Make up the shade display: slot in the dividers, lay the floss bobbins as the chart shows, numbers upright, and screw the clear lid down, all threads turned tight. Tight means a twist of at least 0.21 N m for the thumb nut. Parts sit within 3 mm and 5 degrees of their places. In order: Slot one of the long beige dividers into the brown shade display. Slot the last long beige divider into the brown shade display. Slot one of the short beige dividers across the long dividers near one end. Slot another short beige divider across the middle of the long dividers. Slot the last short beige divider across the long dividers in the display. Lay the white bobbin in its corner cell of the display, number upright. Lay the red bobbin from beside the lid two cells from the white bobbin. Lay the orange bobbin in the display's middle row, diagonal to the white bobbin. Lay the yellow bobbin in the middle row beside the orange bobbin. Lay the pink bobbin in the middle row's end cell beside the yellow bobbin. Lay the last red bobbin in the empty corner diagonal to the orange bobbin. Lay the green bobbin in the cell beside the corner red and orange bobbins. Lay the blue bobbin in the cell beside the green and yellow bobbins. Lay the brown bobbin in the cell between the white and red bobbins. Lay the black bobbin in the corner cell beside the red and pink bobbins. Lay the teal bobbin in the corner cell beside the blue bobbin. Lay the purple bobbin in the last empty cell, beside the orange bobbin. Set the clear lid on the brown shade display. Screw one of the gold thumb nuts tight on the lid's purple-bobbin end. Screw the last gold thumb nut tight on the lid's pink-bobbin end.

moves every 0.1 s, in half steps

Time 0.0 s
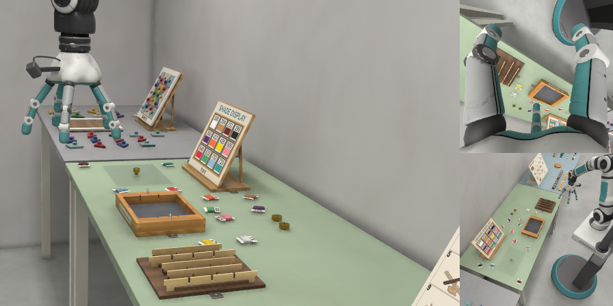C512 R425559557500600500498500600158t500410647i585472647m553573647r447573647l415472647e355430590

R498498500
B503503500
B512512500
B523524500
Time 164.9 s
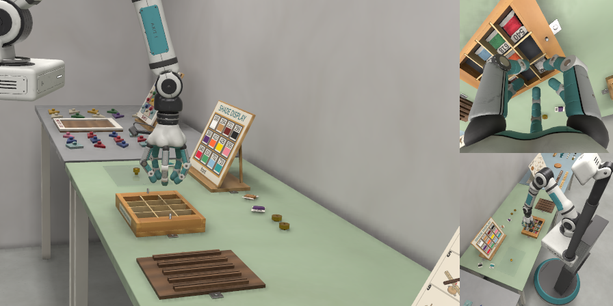C512 R462610664500600500594501535048t500468647i531490646m519526647r481526646l469490646e425453664

B517541500
B512529500
B507515500
hold
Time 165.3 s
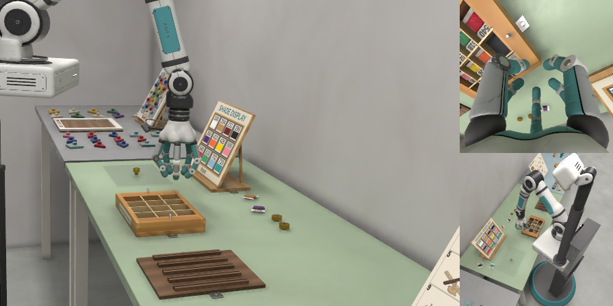C512 R468610680499600499594501535048t500468647i531490646m519526647r481526646l469490646e430453677

hold
hold
hold
hold
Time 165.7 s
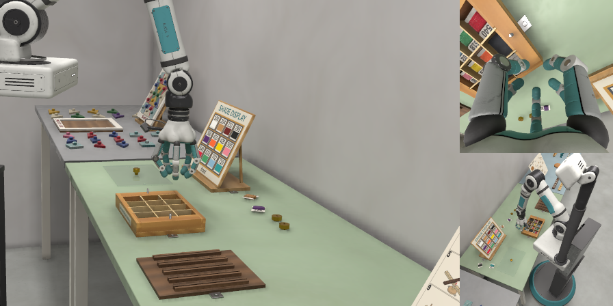C512 R468610679500600500594500535048t500468647i531490646m519526647r481526646l469490646e430453677

hold
R499498498
hold
hold
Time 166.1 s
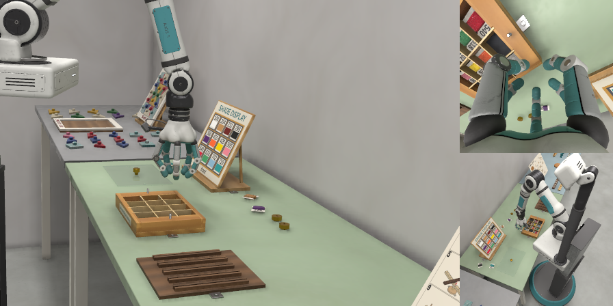C512 R468610680500600500594500535048t500468647i531490646m519526647r481526646l469490646e430453677

R519498507500494500500t500499500m501500500r499501500
R543498519500488500500
R573500531500476500500
R595500540500464500500
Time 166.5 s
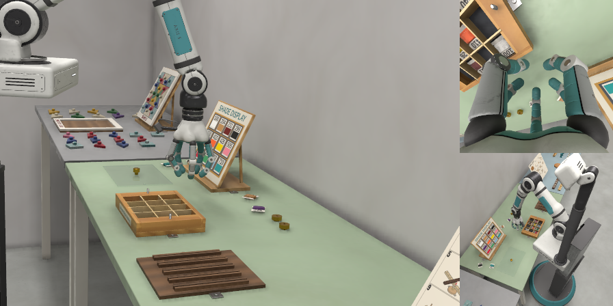C512 R480610685499600500588501547050t500467647i531490646m519526647r480527646l469490646e432456680

R606498545500454500500
R610498546502448499500
R610498546502444499500
R610502546500446498500
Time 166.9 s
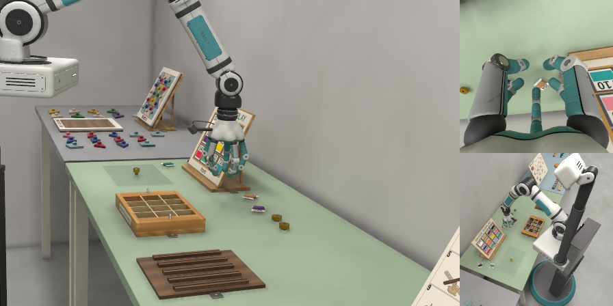C512 R502610694499600500568501574050t500467647i531490646m519526647r480527646l469490646e440467684

R604514545500452498500
R594528538500458498500
R564540526500470498500
R532542512500482498500
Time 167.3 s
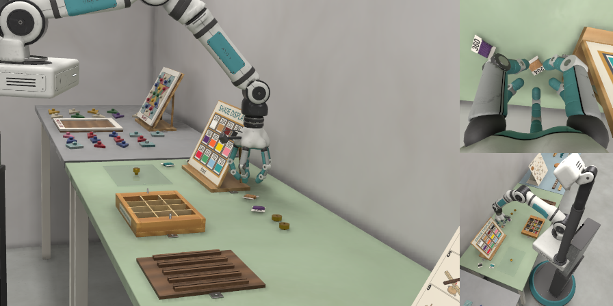C512 R522617703499600499541501591050t500467647i531490646m519526647r480527646l469490646e447484689

R510526502
hold
hold
hold
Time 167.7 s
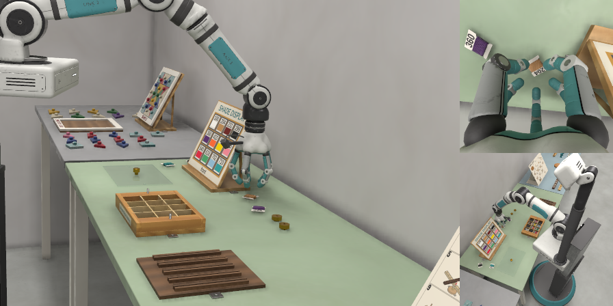C512 R522619703500600500539500592050t500467647i531490646m519526647r480527646l469490646e448488689

R500520500502504499500t500499500i502499500m501502500r499501500l498500500
R502540500502508499500
R500542500500506500500
R500530500
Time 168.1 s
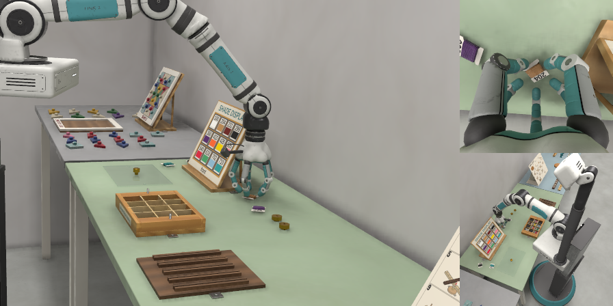C512 R523627703500600500542500591053t500466647i533489646m520528647r479528647l467490646e449494689

R498520500500502500500
R499510498
R497504497
hold
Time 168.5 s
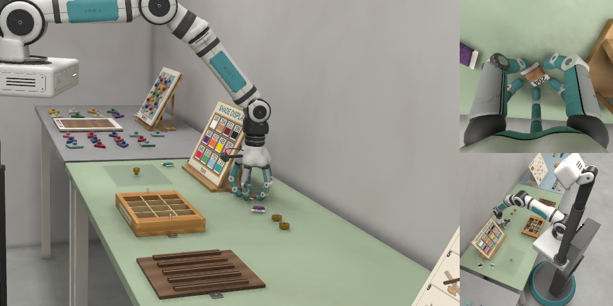C512 R523629703500600500543500590053t500466647i533489646m520528647r479528647l467490646e450497689

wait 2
Rt500503500i497501500m497496500r502497500l503501500
Rt500505500i496502500m496495500r503496500l505501500
Rt500505500i496502500
Rt500505500i495502500m496495499r503496500l505501500
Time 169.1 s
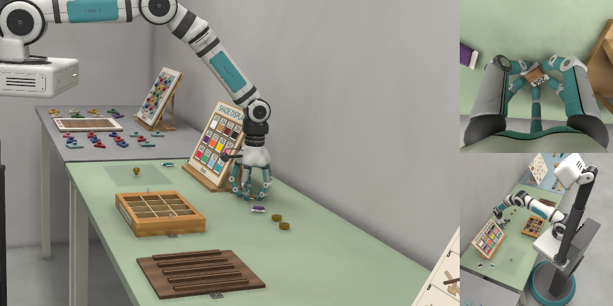C512 R523629703500600500543500590046t500469647i530490647m518525647r481525647l470490647e450496689

Rt500501500i495501500m499499499r503496500l505501500
Ri495501500r501500500l504501500
Rt500499500i495501500l505502500
Ri495502500l505502500
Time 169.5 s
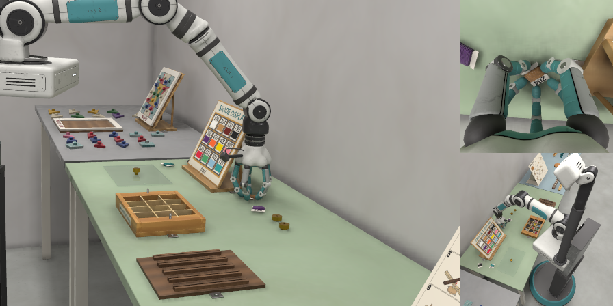C512 R523629703500600500543500590044t500470647i524492647m517524646r483525647l475492647e450496689

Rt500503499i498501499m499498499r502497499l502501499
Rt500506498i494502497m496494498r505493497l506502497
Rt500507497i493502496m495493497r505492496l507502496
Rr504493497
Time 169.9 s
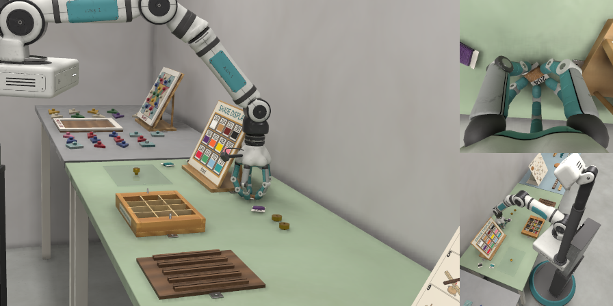C512 R523629703500600500543500590037t500472646i523493646m514521645r486521645l477493646e450496689

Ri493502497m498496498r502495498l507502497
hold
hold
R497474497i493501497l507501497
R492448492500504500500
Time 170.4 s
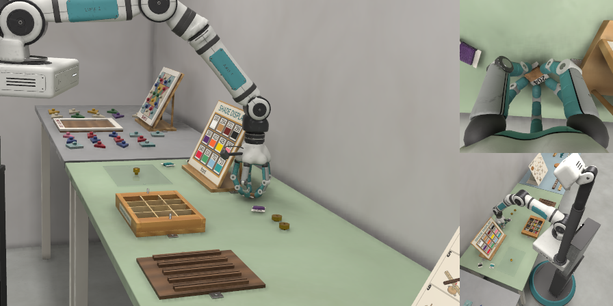C512 R523626703500600500543500590034t500475645i523493646m514521645r486521645l477492646e450495689

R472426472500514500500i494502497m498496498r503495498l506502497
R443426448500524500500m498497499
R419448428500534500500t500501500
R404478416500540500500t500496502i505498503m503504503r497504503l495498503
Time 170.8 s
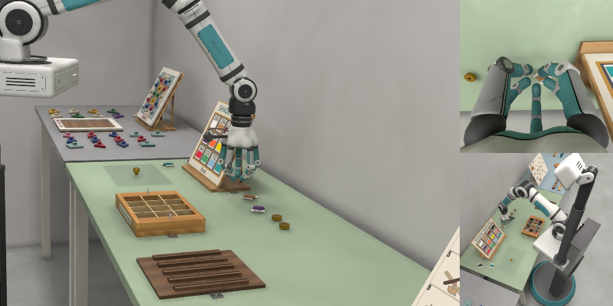C512 R510614691500600500561500579027t500477644i517495643m512517644r488516644l483494643e444475684

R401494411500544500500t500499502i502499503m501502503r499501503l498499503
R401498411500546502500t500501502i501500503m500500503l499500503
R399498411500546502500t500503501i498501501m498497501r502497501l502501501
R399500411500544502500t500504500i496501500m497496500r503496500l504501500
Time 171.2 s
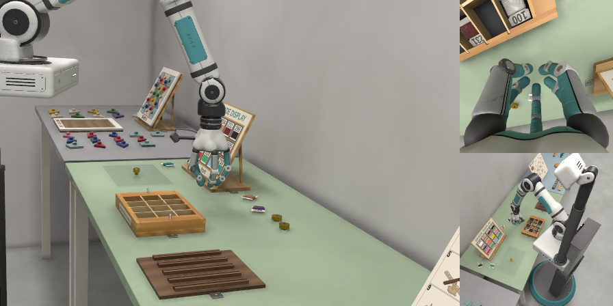C512 R488613673501600500584499555028t500477647i519494647m513518647r487517647l481494647e438463674

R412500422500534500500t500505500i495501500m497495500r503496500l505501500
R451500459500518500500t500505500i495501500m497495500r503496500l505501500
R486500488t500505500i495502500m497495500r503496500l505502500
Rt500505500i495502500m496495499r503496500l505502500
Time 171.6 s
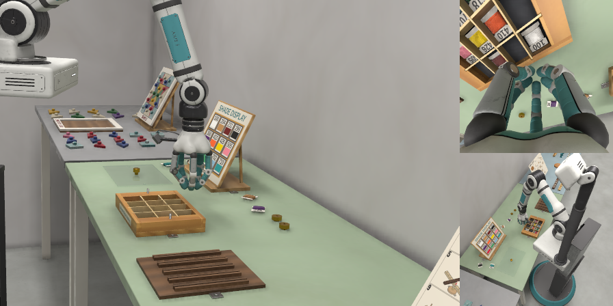C512 R480614665501600500590499544016t500483647i513496647m509513647r491513647l486495647e435459668

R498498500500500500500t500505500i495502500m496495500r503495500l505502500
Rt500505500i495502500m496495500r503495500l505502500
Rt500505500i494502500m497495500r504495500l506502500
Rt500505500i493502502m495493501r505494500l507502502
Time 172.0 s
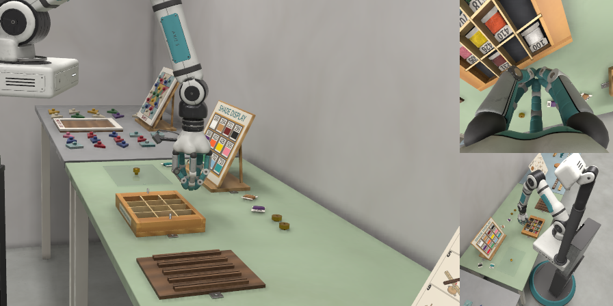C512 R479614665501600500590499544008t500487647i510497648m507510648r493510648l490497648e435459668

R503498505500498500500t500499499i498501501m499499500r499501498l501500500
R518498517500494500500t500496499i506498497m503504497r497504498l494498497
R537498532500488500500t500493498i510497495m507509497r495507497l489497496
R559500552500478500500t500491499i515496498m508509497r494509499l487496497
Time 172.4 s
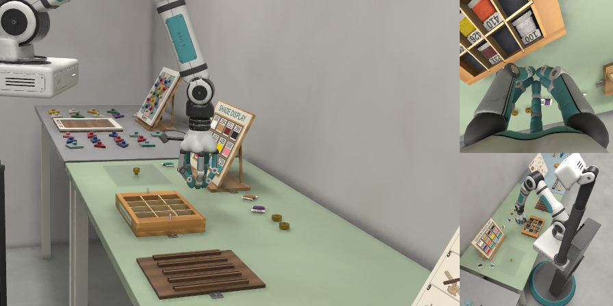C512 R485613670500600500587499550018t500482647i514495646m510514647r490513646l485495647e436460670

R576500567500470500500t500489500i514496500m508510500r493510500l487496500
R584498575500462500500t500489500i513496500m507510500r493510500l488496500
R586498577500456500500t500489500i511496499m507510500r493510500l488496500
R588498576500454500500t500492500i508497500
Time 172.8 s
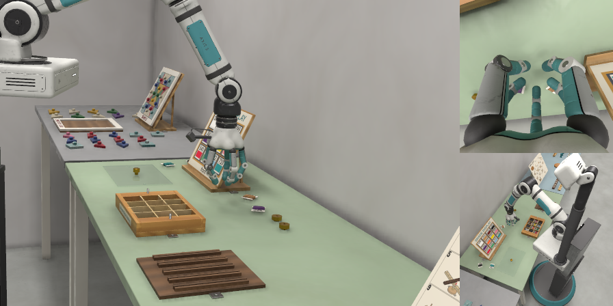C512 R504614686500600500568500573046t500469646i529490646m518525647r482525646l471490646e441469679

R586500575500456498500
R583506572500460498500
R573516564500468500500i501500500r499501500
R551526544500478500500
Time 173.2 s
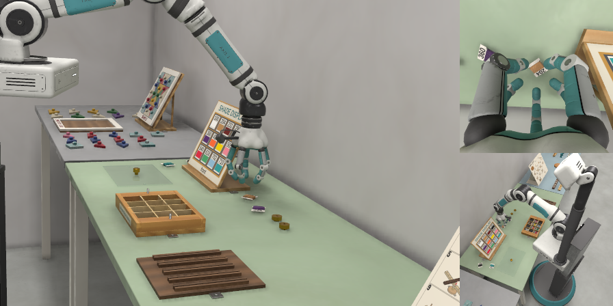C512 R521616701499600499546501589052t500466647i532489647m520528647r480528646l467489646e447483687

R527528523502488499500
R509514506
R500502498
R499496498500500498500
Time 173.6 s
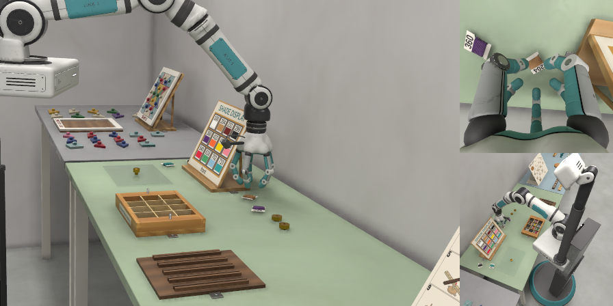C512 R523620703500600500543500590053t500466647i532489647m520528647r480528646l467489646e448489689

hold
R497504497
R493524494500506500500
R491538494500508500500
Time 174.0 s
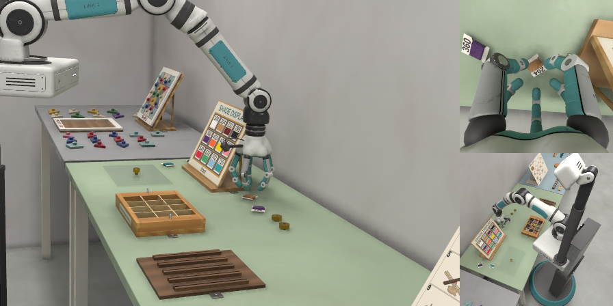C512 R523622703500600500544500590053t500466647i532489647m520528647r480528646l467489646e449490689

R493538494500506500500
R497528497
R497518497
R499508498
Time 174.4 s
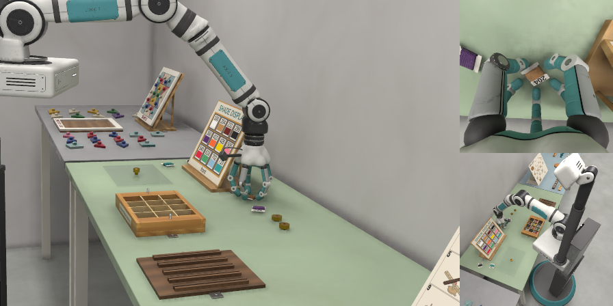C512 R522629702500600500547500588053t500466647i532489647m520528647r480528646l467489646e450495689

R499502498
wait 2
Rt500502500i498501500m499498500r501498500l502501500
Rt500505500i495502500m497496500r503496500l504502500
hold
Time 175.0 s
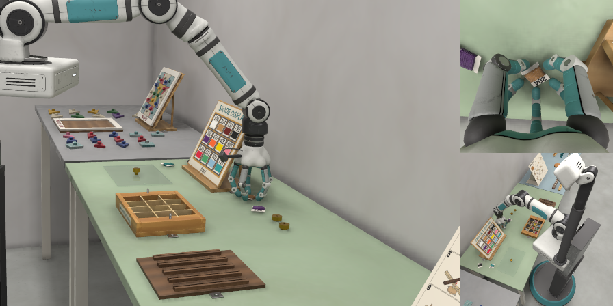C512 R522629702500600500547500588049t500468647i531490647m519526647r481527646l469490646e450496689

Rt500505500i495502500m497496500r503496500l504501500
Rt500505500i495501500m497496500r503496500l504501500
Rt500499500i495501500m500499500r503496500l504501500
Rt500499500i495501500r499500500l504501501
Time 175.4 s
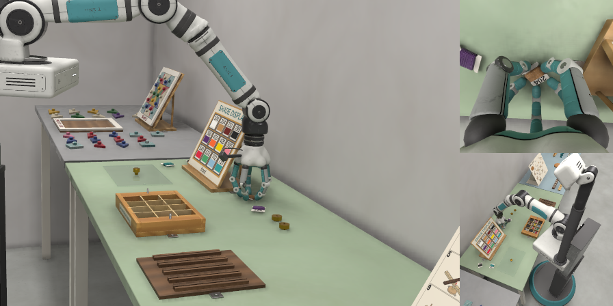C512 R522629702500600500547500588042t500471647i525492647m517524647r483523647l473491646e450496689

Ri495502499m500500499l504501500
Ri500500499l505502500
Rt500503499i497501499m498497499r503497499l503501499
Rt500506498i492502497m495493498r506492497l507502497
Rm495493497l507502496
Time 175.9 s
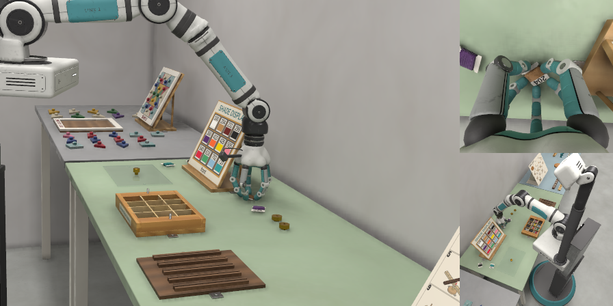C512 R523629702500600500547500588040t500471647i524492647m516522646r484522646l476493647e450496689

Rt500505498i491503496l507502496
Rt500505498i491503496m498496498r502496498l507502496
hold
Rr501495498l507501497
Ri491502496
R498494500
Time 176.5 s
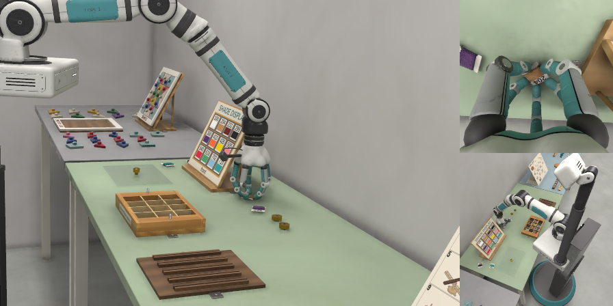C512 R522629702500600500547500588037t500472646i523493647m514521646r485521646l477493646e450496689

R497472497500502500500
R490444491500506500500t500503499i493501497m501497499r500497499l505501498
R465426468500514500500i495502498m499498499r502498499l504502498
R438430445500524500500
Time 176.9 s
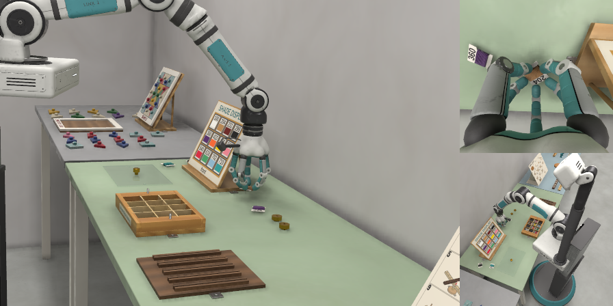C512 R519619700500600500551500586034t500475645i523492647m514520645r485520646l477492646e447485687

R417454428500534500500i494502497m499498499r502497499l505502498
R406480416500540500500
R400494413500542500500
R400498413500544500500
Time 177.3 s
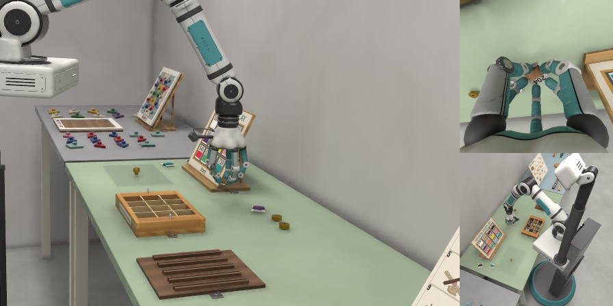C512 R500613683501600500573499568034t500475645i523492647m514521645r485520646l477492646e441468679

R400498413500544502500t500499500l505501498
R400500413500540502500
R402502413500534502500
R412506424500528500500r502498499l504502498
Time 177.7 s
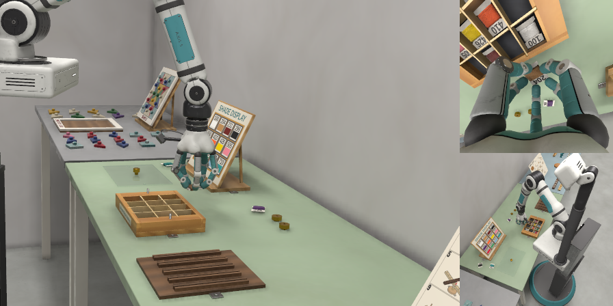C512 R479614665500600500590500544034t500475645i523492647m514520645r485520646l477492646e435459668

R439518448500518500500
R466524471500510502500
R484516488
hold
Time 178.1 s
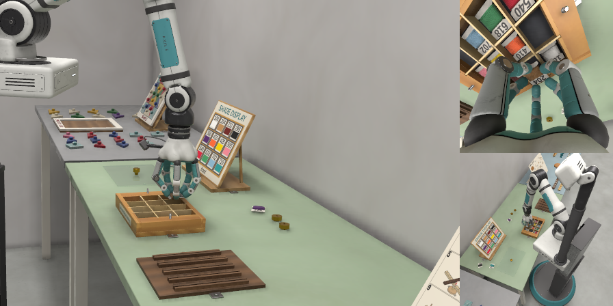C512 R470618657500600500594500535034t500475645i523492646m514520645r485520646l477492646e435460662

hold
R499508496500498500500
R498516491
R498514491
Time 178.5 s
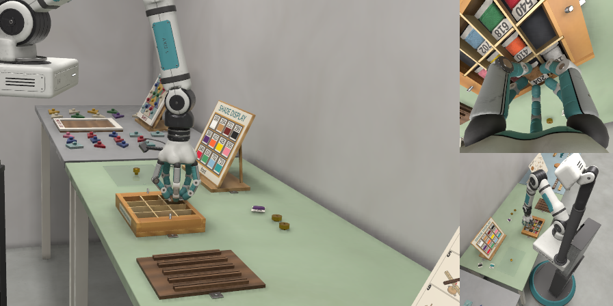C512 R470620656500600500593500536034t500475645i523492646m514520645r485520646l477492646e436461662

R499508496
hold
hold
Ri495502498
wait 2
Rt500498501i498501499m501500500r500500499l501501499
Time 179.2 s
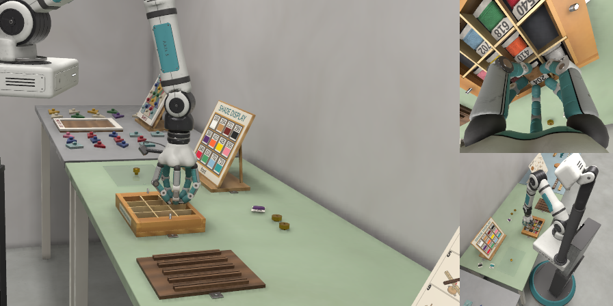C512 R470621656500600500593500536034t500475645i523492646m514520645r485520646l477492646e436462661

Rt500495502i504499500m503503501r498503501l496499500
Rt500493501i508498500m505506501r496506501l493498500
Rt500494501i509498500r496506501l493497500
Rt500497500i506498500m503504501r496506501
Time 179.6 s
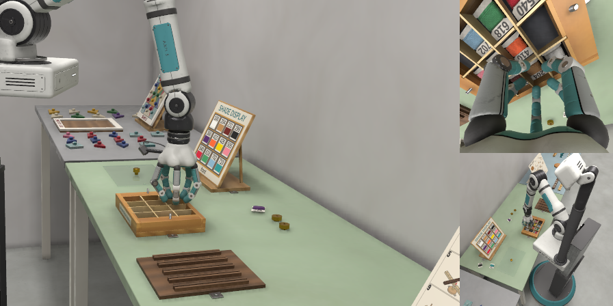C512 R470621656500600500593500536045t500468646i528491646m518524646r483523646l471491646e436462661

R500500500m502503501r497505501l498499500
Rr497504501
hold
Rm502503501
Rr498503501
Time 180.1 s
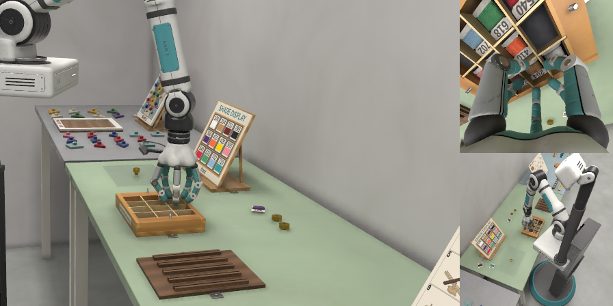C512 R470621656500600500593500536049t500467646i531490646m519526646r481526646l469490646e436462662

R498496500t500499500i501500500m503504501r497504501l499500500
R497478505
R495462519500498500500t500499500m501501500r499501500
R492466564500494500500m499499500r501499500
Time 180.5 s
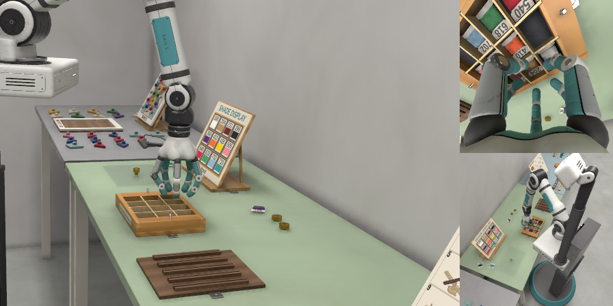C512 R470617658500600500593500536055t500467646i532490646m521529647r478530647l468490646e434459663

R487482608500492500500
R485494632500488500500r501498500
R484498636500486500500
R485498634500486500500
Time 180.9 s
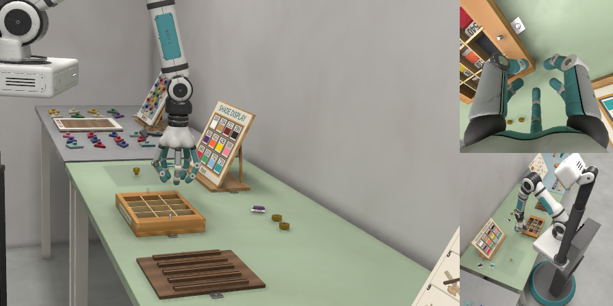C512 R468615684500600499590501544052t500466646i532490646m520528647r480528647l468490646e433456681

R483498632502486499500
R483498634502484499500
R485500634502482500500
R485500634502482500500
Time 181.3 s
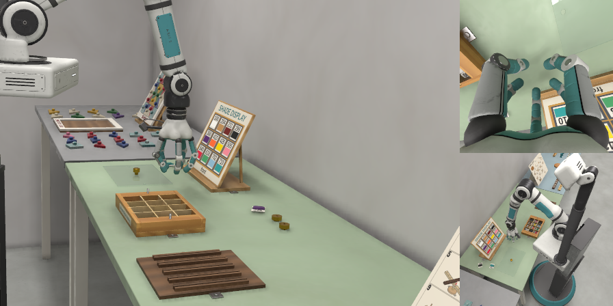C512 R464615717500600499583500556052t500466646i532490646m520528647r480528647l468490646e429457699

R485498634502482500500
R485498632502480500500
R485498632502480500500
R483498632502480500500
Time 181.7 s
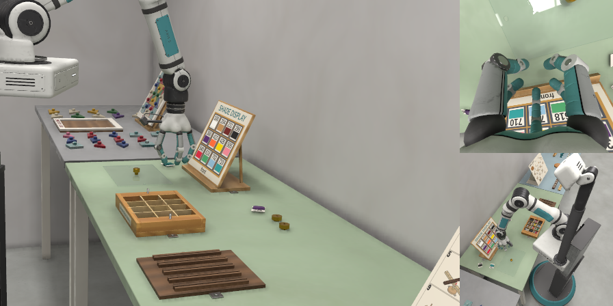C512 R461615746500600499574501567052t500466646i532490646m520528647r480528647l468490646e423461715

R485498634502480500500
R485498632502482500500
R485498632502482500500
R485498632502482499500
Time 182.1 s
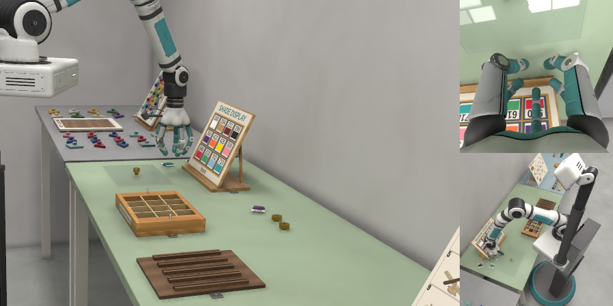C512 R458615775500600499564501577052t500466646i532490646m520528647r480528647l468490646e418469729

R489498633502482499500
R502498632502484500500
R518498624502486500500
R543500593502490500500
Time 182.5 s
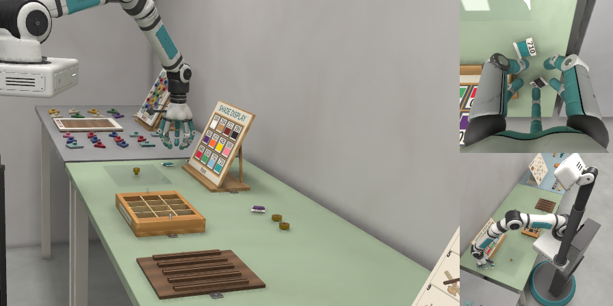C512 R461615803500600499555501583052t500466646i532490646m520528647r480528647l468490646e414483740

R563500561502492499500
R572504541502492499500
R559516529502494499500
R539528516502496499500
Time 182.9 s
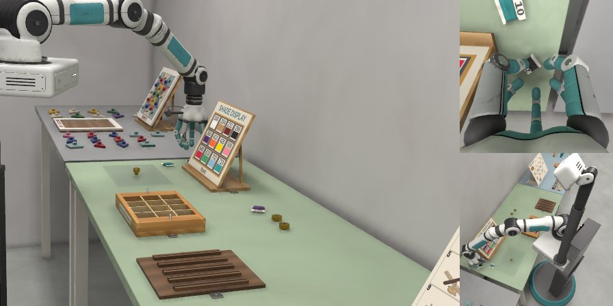C512 R474618812500600499551501586052t500466646i532490646m520528647r480528647l468490646e419502742

R517518504
R504504499
hold
R499498498500500500500
